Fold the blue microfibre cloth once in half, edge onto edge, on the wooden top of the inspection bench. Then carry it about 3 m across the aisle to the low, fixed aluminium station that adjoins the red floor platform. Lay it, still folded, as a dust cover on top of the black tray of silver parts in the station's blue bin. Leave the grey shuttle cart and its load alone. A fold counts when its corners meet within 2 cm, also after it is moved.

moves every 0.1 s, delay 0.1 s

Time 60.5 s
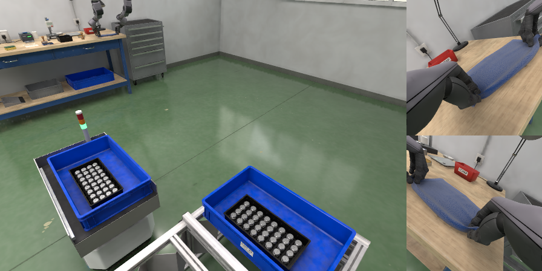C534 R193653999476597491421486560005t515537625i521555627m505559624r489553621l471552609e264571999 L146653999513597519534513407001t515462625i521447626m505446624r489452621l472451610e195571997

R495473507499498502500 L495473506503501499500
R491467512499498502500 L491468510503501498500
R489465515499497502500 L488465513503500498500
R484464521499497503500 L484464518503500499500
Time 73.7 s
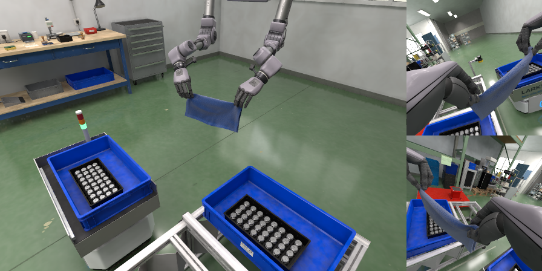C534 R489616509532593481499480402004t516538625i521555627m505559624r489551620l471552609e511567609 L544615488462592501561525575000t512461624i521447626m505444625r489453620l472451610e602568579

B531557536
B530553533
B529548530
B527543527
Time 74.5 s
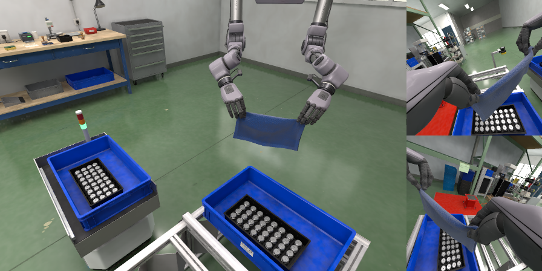C534 R538615467535593486515480403004t517538624i521555627m505559624r489551620l471552609e539567574 L597615455463593494548525584000t512460624i521447626m505444625r489453620l472451610e634568558

hold
hold
hold
hold
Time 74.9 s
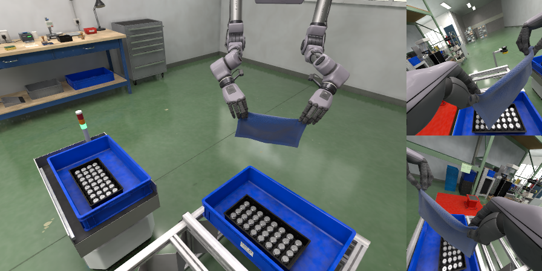C534 R539616467535593487517480404004t517538624i521555627m505559624r489551620l471552609e539567573 L597615456462592494547525585000t512460624i521447626m505444625r489453620l472451610e634568559

hold
hold
hold
hold
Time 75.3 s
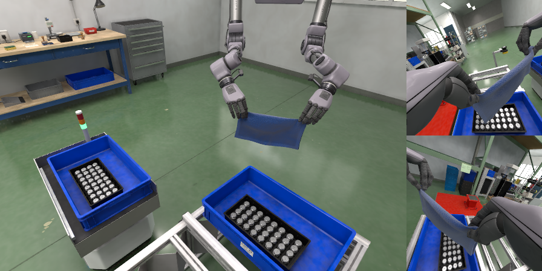C534 R539616467535593487517480404004t517538624i521555627m505559624r489551620l471552609e539567573 L598615456463593494547525585000t512460624i521447626m505444625r489453620l472451610e634568559

hold
hold
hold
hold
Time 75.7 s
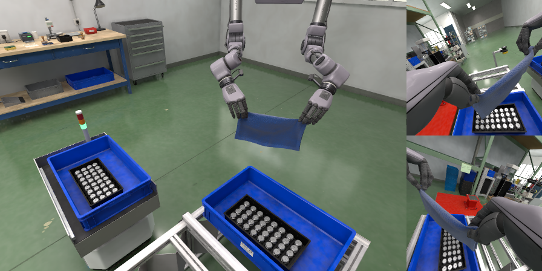C534 R539616467535593487517480404004t517538624i521555627m505559624r489551620l471552609e539567573 L598615456463593494547525585000t512460624i521447626m505444625r489453620l472451610e634568559

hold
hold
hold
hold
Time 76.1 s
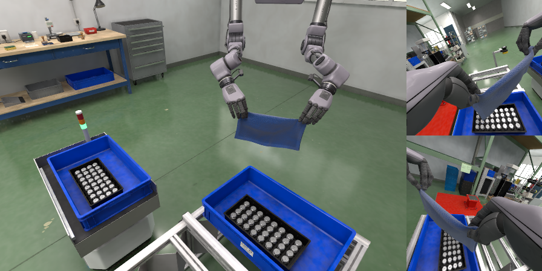C534 R539616467535593487517480404004t517538624i521555627m505559624r489551620l471552609e539567573 L598615456463593494547525585000t512460624i521447626m505444625r489453620l472451610e634568559

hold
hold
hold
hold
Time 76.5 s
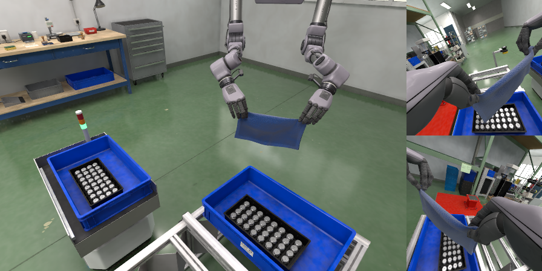C534 R539616467535593487517480404004t517538624i521555627m505559624r489551620l471552609e539567573 L598615456463593494547525585000t512460624i521447626m505444625r489453620l472451610e634568559

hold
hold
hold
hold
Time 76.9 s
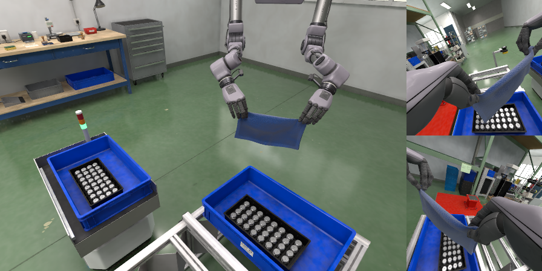C534 R539616467535593487517480404004t517538624i521555627m505559624r489551620l471552609e539567573 L598615456463593494547525585000t512460624i521447626m505444625r489453620l472451610e634568559

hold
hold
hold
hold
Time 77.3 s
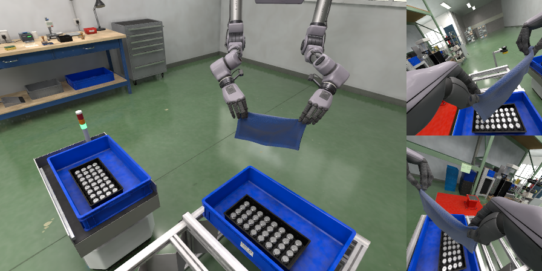C534 R539616467535593487517480404004t517538624i521555627m505559624r489551620l471552609e539567573 L598615456463593494547525585000t512460624i521447626m505444625r489453620l472451610e634568559

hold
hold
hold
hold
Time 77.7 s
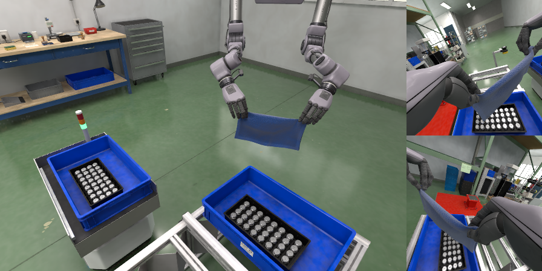C534 R539616467535593487517480404004t517538624i521555627m505559624r489551620l471552609e539567573 L598615456463593494547525585000t512460624i521447626m505444625r489453620l472451610e634568559

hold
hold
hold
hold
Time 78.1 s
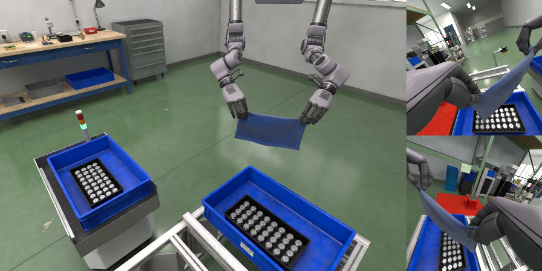C534 R539616467535593487517480404004t517538624i521555627m505559624r489551620l471552609e539567573 L598615456463593494547525585000t512460624i521447626m505444625r489453620l472451610e634568559

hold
R500501500 L500502500
R500505500e500505500 L500505500e500505500
R500510500e500510500 L500509500e500510500
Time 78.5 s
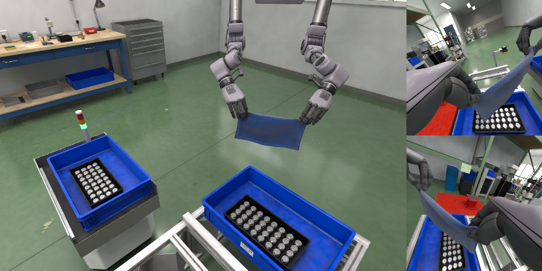C534 R539616467535593487517480404004t517538624i521555627m505559624r489551620l471552609e539567573 L598616456463593494547525585000t512460624i521447626m505444625r489453620l472451610e634568559

R500514500e500515500 L500514500e500515500
R500517500e500518500 L500517500e500518500
R500521500e500521500 L500521500e500521500
R500525500e500522500 L500525500e500522500
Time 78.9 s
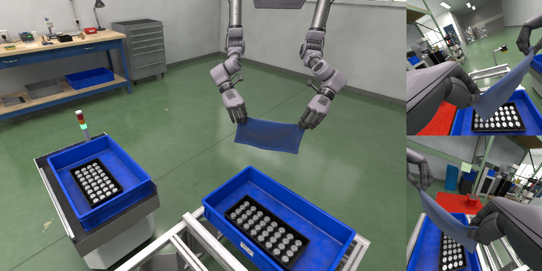C534 R539624467535593487517480404004t517538624i521555627m505559624r489551620l471552609e539575573 L598624456463593494547525585000t512460624i521447626m505444625r489453620l472451610e634576559

R500527500e499522499 L500527500e501522499
R500525500e499521500 L500525500e501521499
R500522500e500521500 L500522500e500521500
R500520500e500521500 L500520500e500521500
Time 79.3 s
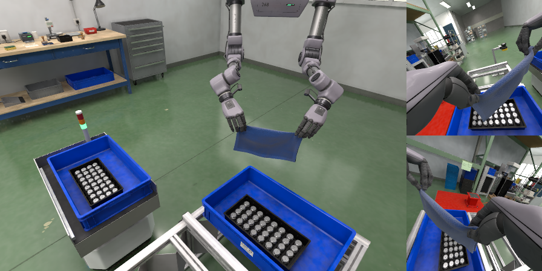C534 R539635467535593487517480404004t517538624i521555627m505559624r489551620l471552609e539584573 L598635456462592494547525585000t512460624i521447626m505444625r489453620l472451610e635585558

R500519500e500521500 L500519500e500521500
R500520500e500521500 L500520500e500521500
R500522500e500521500 L500522500e500521500
R500522500e500521500 L500521500e500521500
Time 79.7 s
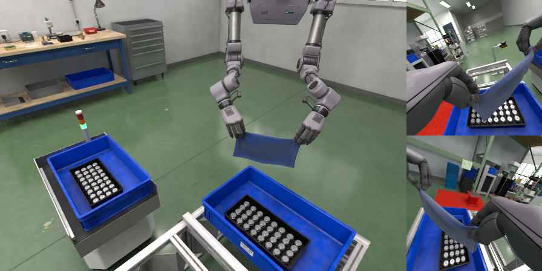C534 R539642467535593487517480404004t516538624i521555627m505559624r489551620l471552609e539591573 L598642456463593494547525585000t512460624i521447626m505444625r489453620l472451610e634591558

R500519500e500521500 L500519500e500521500
R500520500e500521500 L500520500e500521500
R500521500e500521500 L500521500e500521500
R500521500e500521500 L500521500e500521500
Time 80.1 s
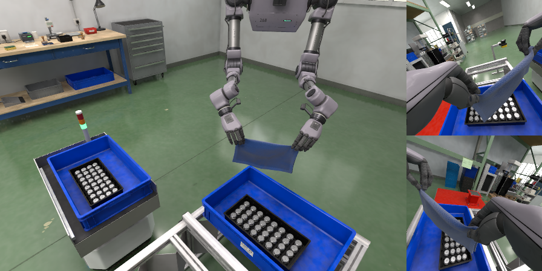C534 R539653467535593487517480404004t516538624i521555627m505559624r489551620l471552609e539602573 L598652456463593494547525585000t512460624i521447626m505444625r489453620l472451610e634603558

R500521500e500521500 L500521500e500521500
R500520500e500521500 L500520500e500521500
R500521500e500521500 L500521500e500521500
R500520500e500521500 L500521500e500521500
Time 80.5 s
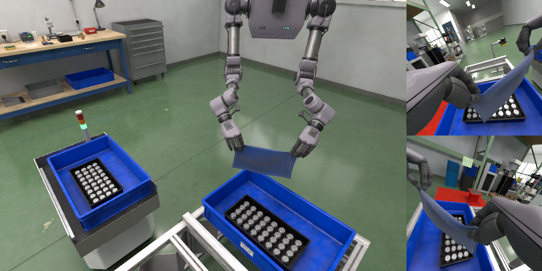C534 R539662467535593487517480404004t516538624i521555627m505559624r489551620l471552609e539611573 L598661456463593494547525585000t512460624i521447626m505444625r489453620l472451610e634612558

R500520500e500520500 L500520500e500520500
R500521500e500521500 L500521500e500521500
R500521500e500521500 L500520500e500521500
R499520500e500521500 L500520500e500521500
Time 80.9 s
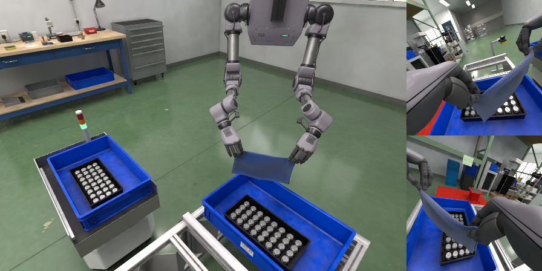C534 R539669467535593487517480404004t516538624i521555627m505559624r489551620l471552609e539617573 L598669456463593494547525585000t512460624i521447626m505444625r489453620l472451610e634618558

R499520500e500521500 L500520500e500521500
R500520500e500521500 L500520500e500521500
R500520500e500521500 L500521500e500521500
R500521500e500521500 L500521500e500521500
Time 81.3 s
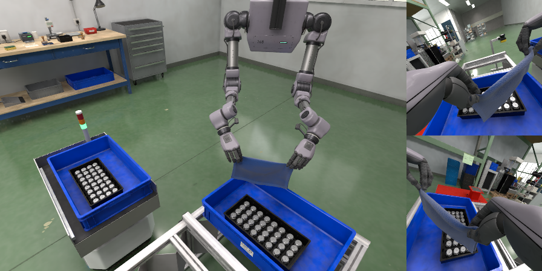C534 R539678467535593487517480404004t517538624i521555627m505559624r489551620l471552609e539626573 L598678456463593494547525585000t512460624i521447626m505444625r489453620l472451610e634627558

R500521500e500521500 L500520500e500521500
R500519500e500521500 L500518500e500521500
R500514500e501521501 L500515500e500521501
R500510500e501515501 L500510500e500515501
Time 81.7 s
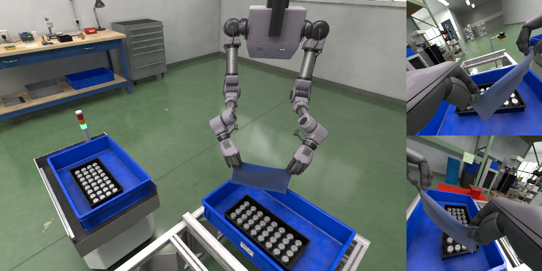C534 R539687467535593487517480404004t517538624i521555627m505559624r489551620l471552609e539638573 L598687456462592494547525585000t512460624i521447626m505444625r489453620l472451610e634638559

R500506500e500507500 L500506500e500507500
hold
hold
hold
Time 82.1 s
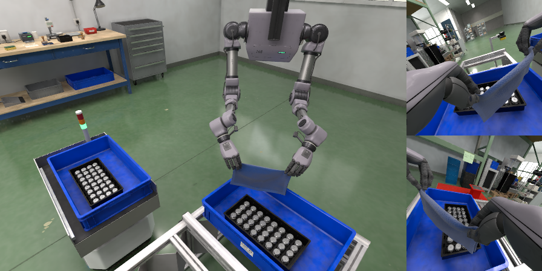C534 R539688467535593487517480404004t516538624i521555627m505559624r489551620l471552609e539639573 L597688456462592494547525585000t512460624i521447626m505444625r489453620l472451610e634640559

hold
R500500500
hold
L500500500
R500500500e500504500 Le500504500
Re501506500
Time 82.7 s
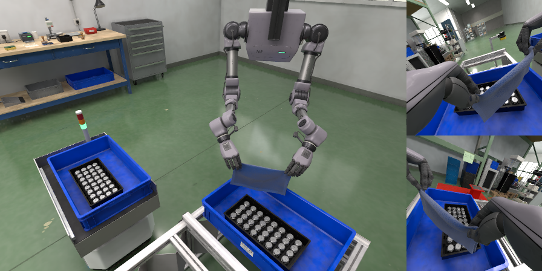C534 R539688467535593487517480404004t516538624i521555627m505559624r489551620l471552609e539639573 L598688456463593494547525585000t512460624i521447626m505444625r489453620l472451610e634640559

hold
Re501507500 L500499500e500507501
Re501510500 Le499510501
R500500500e501512500 Le499512501
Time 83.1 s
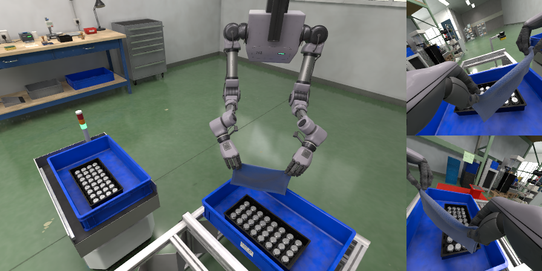C534 R539688467535593487517480404004t517538624i521555627m505559624r489551620l471552609e539642573 L598688456463593494547525585000t512460624i521447626m505444625r489453620l472451610e634643559

R500499500e501511500 Le499511501
Re501513500 Le499513500
Re501514500 Le499514500
Re501515499 Le499515500
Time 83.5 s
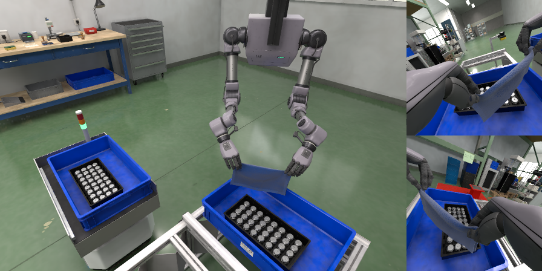C534 R539688467535593487517480404004t516538624i521555627m505559624r489551620l471552609e540647574 L597688456463593494547525585000t512460624i521447626m505444625r489453620l472451610e633648559

Re501516499 Le498516500
R500499500e501516498 Le498517499
Re501518498 Le498518499
Re501518497 Le498518498
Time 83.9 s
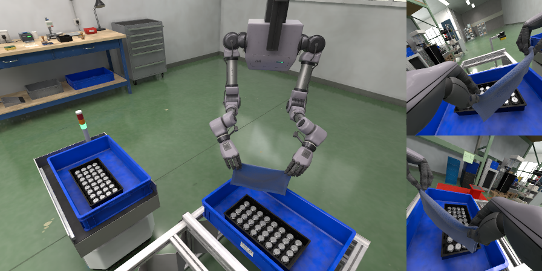C534 R539688467535593487517480404004t516538624i521555627m505559624r489551620l471552609e541654573 L598688456463593494547525585000t512460624i521447626m505444625r489453620l472451610e633654559

Re501518497 L500499500e498519497
Re501519496 Le497519497
Re501519495 Le497519496
Re501519495 Le497519496
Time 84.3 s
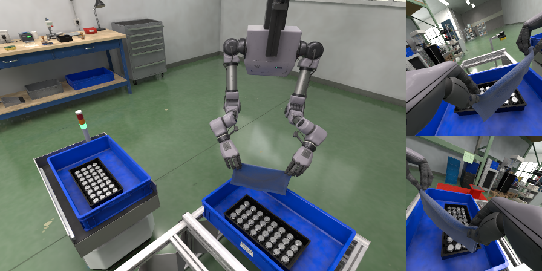C534 R539688467535593487517480404004t516538624i521555627m505559624r489551620l471552609e541664572 L598688456463593494547525585000t512460624i521447626m505444625r489453620l472451610e631664558

Re501519495 Le497519495
Re501519494 Le497519495
Re500519494 Le497519494
Re500518493 Le497519494
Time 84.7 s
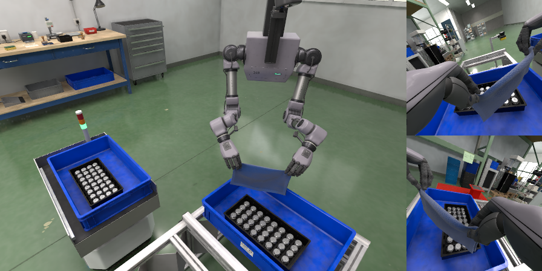C534 R539688467535593487517480404004t516538624i521555627m505559624r489551620l471552609e542670570 L598688456462592494547525585000t512460624i521447626m505444625r489453620l472451610e630670557

Re500517493 Le497518493
Re500518492 Le497518493
Re500518492 Le497518493
Re500517491 Le497518492
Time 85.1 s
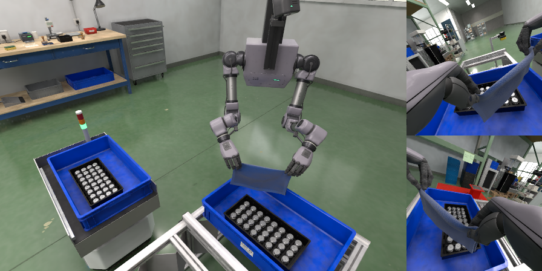C534 R539688467535593487517480404004t516538624i521555627m505559624r489551620l471552609e542680566 L598688456463593494547525585000t512460624i521447626m505444625r489453620l472451610e628680553

Re500516491 Le497517492
Re500516491 Le497516492
Re499516491 Le497516491
Re499516490 Le497516491
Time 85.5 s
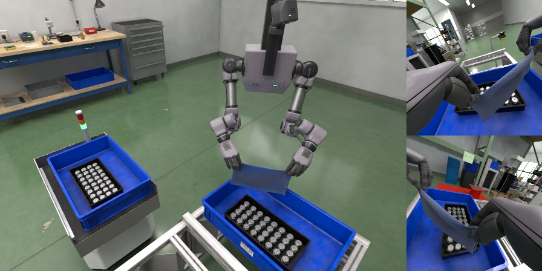C534 R539688467535593487517480404004t516538624i521555627m505559624r489551620l471552609e542685564 L598688456463593494547525585000t512460624i521447626m505444625r489453620l472451610e627686551

Re499516490 Le497516490
Re499516489 Le497516490
Re499515489 Le497515490
Re499515489 Le497515489
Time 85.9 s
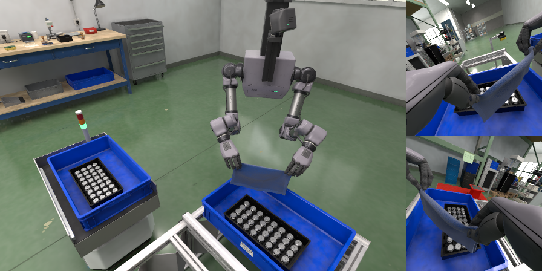C534 R539688467535593487517480404004t516538624i521555627m505559624r489551620l471552609e542691560 L598688456462592494547525585000t512460624i521447626m505444625r489453620l472451610e626692547

Re499514489 Le497515489
Re499514489 L500500500e497514489
Re498514489 Le497514489
Re498513489 Le497513489
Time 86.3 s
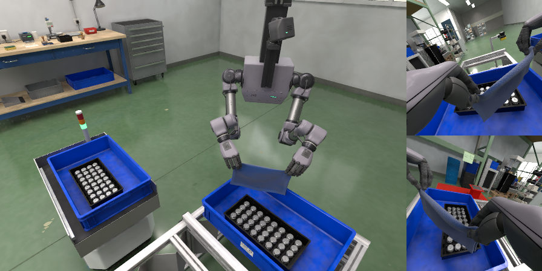C534 R539688467535593487517480404004t516538624i521555627m505559624r489551620l471552609e542699554 L598688456463593494547525585000t512460624i521447626m505444625r489453620l472451610e624700541

Re498512489 Le497512489
Re499510491 Le498510490
R500501500e499508492 Le498508492
Re499507494 Le499507493
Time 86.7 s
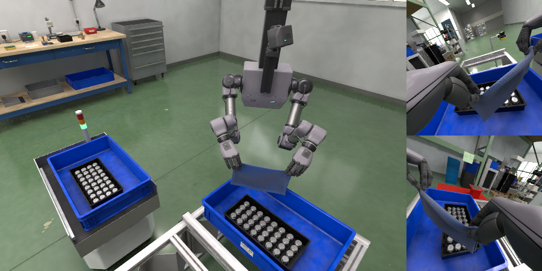C534 R539688467535593487517480404004t516538624i521555627m505559624r489551620l471552609e541704550 L598688456463593494547525585000t512460624i521447626m505444625r489453620l472451610e623705537

Re499507494 Le499507494
Re499505494 L500501500e499506494
Re499505495 Le499505495
hold
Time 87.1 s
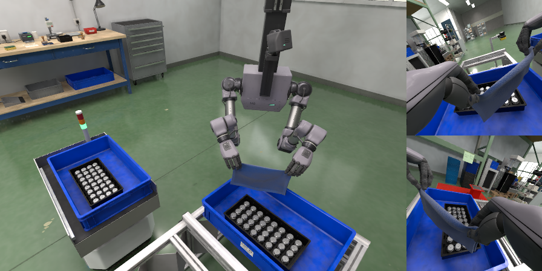C534 R539688467535593487517480404004t516538624i521555627m505559624r489551620l471552609e541706548 L598688456463593494547525585000t512460624i521447626m505444625r489453620l472451610e622707535

Re499503497 Le500503497
hold
hold
hold
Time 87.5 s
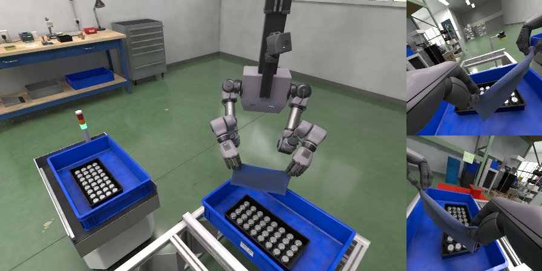C534 R539688467535593487517480404004t516538624i521555627m505559624r489551620l471552609e541707547 L598688456462592494547525585000t512460624i521447626m505444625r489453620l472451610e622708534

hold
hold
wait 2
R499501496500501500500 L498500493499500500500
R498501493500503500500 L496500486497501501500
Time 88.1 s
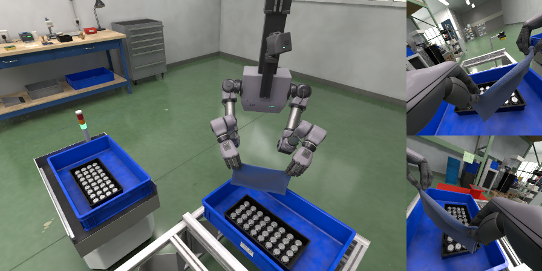C534 R539688467535593487517480403004t516538624i521555627m505559624r489551620l471552609e541707547 L598688456462592494547525585000t512460624i521447626m505444625r489453620l472451610e622708534

R497500490500504500500 L494500479496502501500
R496500487500505499500 L493501474495502501500
R496501485500506499500 L491501468494502501500
R495502483500507499500 L489501464492502501500
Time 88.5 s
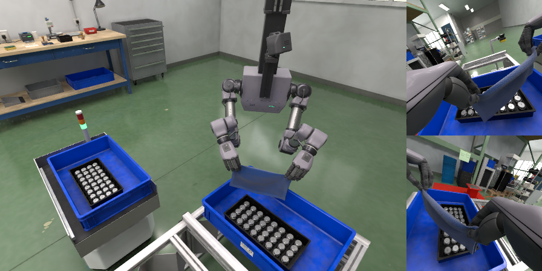C534 R538688462535593485510480403004t516538624i521555627m505559624r489551620l471552609e541705545 L595688446461592489549530582000t512460624i521447626m505444625r489453620l472451610e624705529

R496503480500508499500 L487501459491503501500
R495504478500509500500 L486501456491503502500
R496506477500510500500 L485502454490502502500
R497507476500510500500 L485503454489502502500
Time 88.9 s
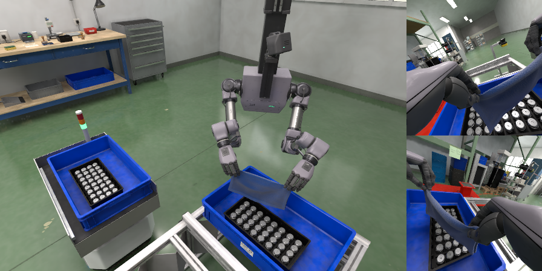C534 R536690454533592481498480402004t516538624i521555627m505559624r489551620l471552609e543703542 L589689429459589481552540576000t512460624i521447626m505444625r489453620l472451610e625698522

R497509476500510500500 L483504455489502502500
R497512476501511499500 L483505456490502502500
R498515476502512499500 L482508457490502502500
R499518476502512500500 L482510457489501502500
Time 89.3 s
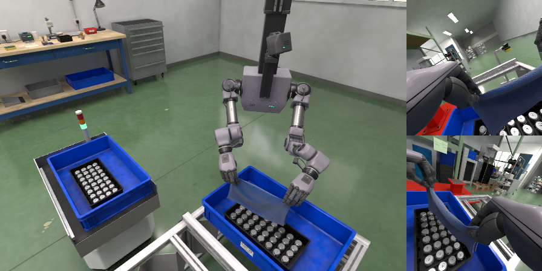C534 R534693445532592478485482403004t515538624i521555627m505559624r489551620l471552609e545701541 L583690412456585472553550568000t512460624i521447626m505444625r489453620l472451610e625690516

R500522478502512500500 L484513462490501501500
R500523483502512500500 L488516471491501501500
R501522488502510500500 L491518480493500501500
R501520493502509500500 L494517488495500501500e502473490
